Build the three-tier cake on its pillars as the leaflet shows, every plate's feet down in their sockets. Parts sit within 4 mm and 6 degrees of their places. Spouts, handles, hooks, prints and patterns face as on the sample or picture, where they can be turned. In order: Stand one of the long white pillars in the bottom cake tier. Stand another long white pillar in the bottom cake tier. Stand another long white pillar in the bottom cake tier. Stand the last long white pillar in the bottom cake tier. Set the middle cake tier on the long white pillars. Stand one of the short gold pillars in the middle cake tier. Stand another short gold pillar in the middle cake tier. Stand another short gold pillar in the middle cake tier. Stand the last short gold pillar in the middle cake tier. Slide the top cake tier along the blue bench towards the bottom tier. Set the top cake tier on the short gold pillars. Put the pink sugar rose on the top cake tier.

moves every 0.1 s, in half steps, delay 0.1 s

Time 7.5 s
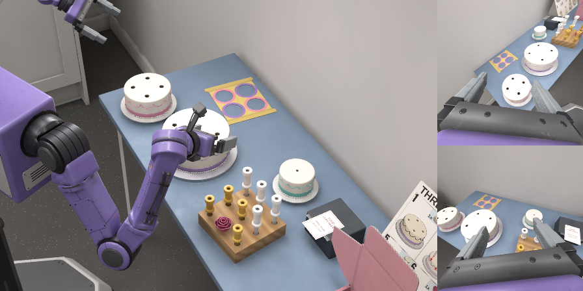C544 R505801569548550572586491449094e445850519 L427798684584554490467535412094e303740673

hold
L498502503499498502500
L494508511498492503500
L490516523494482505500
L485528536490472510500
L478534549486464512500
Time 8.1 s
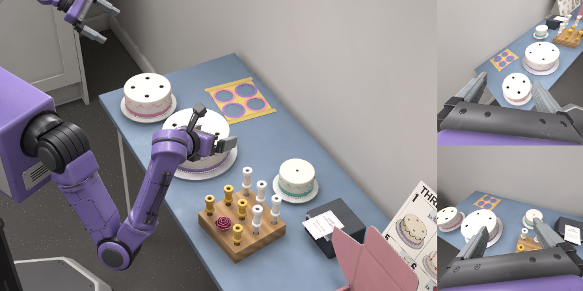C544 R505801569548550572586491449094e445850519 L426799685583555492470533411094e304739672

L473540555484458515500
L471544558482456517500
L470544560482454517500
L470544560482454517500
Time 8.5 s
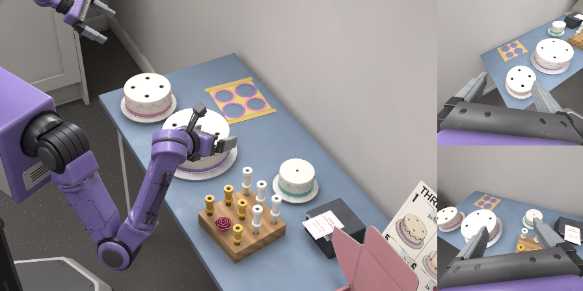C544 R505801569548550572586491449094e445850519 L423805693580560504487524404094e307734668

L470544560482454517500
L470544560482454517500
L468544559482454517500
L468544559482454517500
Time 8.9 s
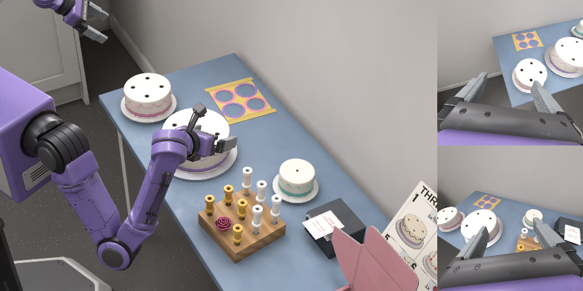C544 R505801569548550572586491449094e445850519 L418812703571568516510514401094e315729663

L467544557482454517500
L467544557482454517500
L468544556482454517500
L468544556484454518500
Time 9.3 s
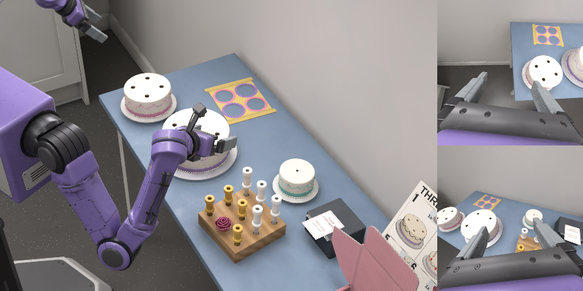C544 R505801569548550572586491449094e445850519 L413819712559576525533505406094e326727658

L468544556484454518500
L469542551485456516500
L472538547485460514500
L478530536489468512500
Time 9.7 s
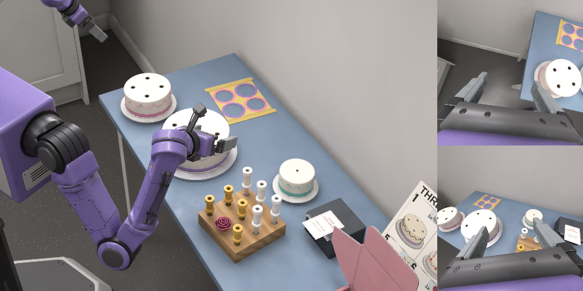C544 R505801569548550572586491449094e445850519 L408826721545584531555501417094e340728654

L482522527491478508500
L490512517495486506500
L494506508
hold
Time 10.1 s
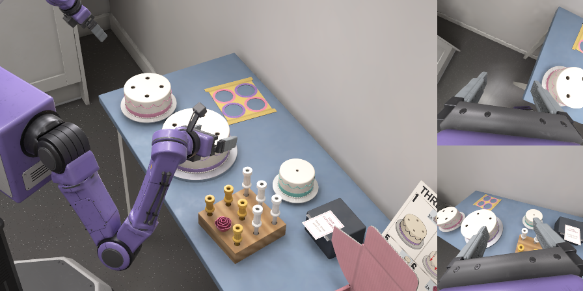C544 R505801569548550572586491449094e445850519 L405830726535588532567500426094e348731653

hold
hold
B500500499
B500500491
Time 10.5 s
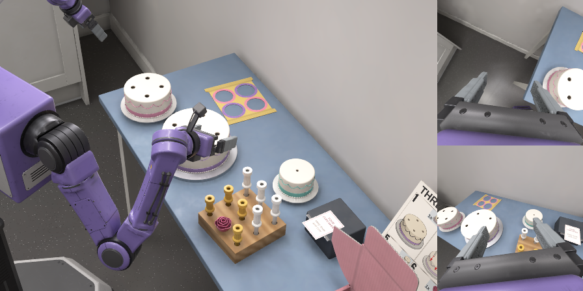C544 R505801569548550572586491449094e445850519 L404830726534588532568500427094e349731653

B500500476
R500500497 L501500498 B500500458
L505500496 B500500443
R501500496 B500500433
